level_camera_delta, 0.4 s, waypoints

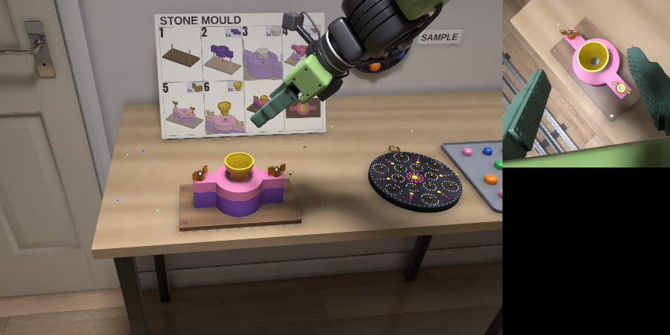R 38 362 644, -60 76 26, 39 0 92, 76. Base. Camera 605, 2 60 80, 100 -3 0

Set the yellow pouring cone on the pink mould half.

done
